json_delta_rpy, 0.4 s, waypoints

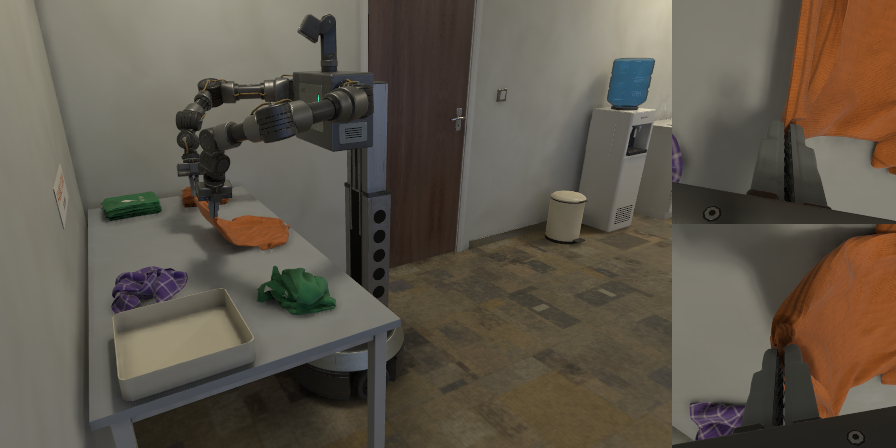R 580 -142 945, 5 34 -94, -100 0 -5, 4. L 571 130 945, 6 -34 -94, -100 -2 -5, 3. Base. Camera 840 1627 1454, -41 -84 -36, -89 45 -2

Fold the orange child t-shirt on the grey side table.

{"right": {"position": {"x": 42.4, "y": 0.9, "z": -43.6}, "rotation": {"roll": 0.1, "pitch": -3.5, "yaw": -0.7}, "grip": 0.06}, "left": {"position": {"x": 41.5, "y": 1.7, "z": -44.1}, "rotation": {"roll": 0.2, "pitch": -3.8, "yaw": 0.9}, "grip": 0.05}, "base": {"forward": -0.1, "left": 0.0, "turn_left": 0.0}}
